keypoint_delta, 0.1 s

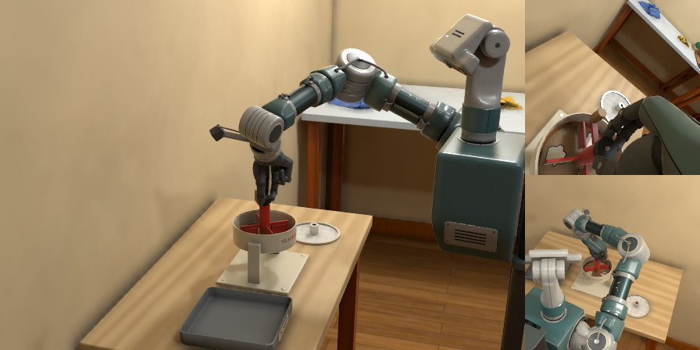R 11 639 1572, 0 100 -1, 26 1 97, 19, tips 22 29 124, 23 67 125, 5 60 124, -10 40 59, -21 40 53. Base. Camera 826, 0 35 94, 100 0 0

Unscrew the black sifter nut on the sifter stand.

R499499502509501513490500486t494534485i498480493m501488494r500501499l500501498 B500500500
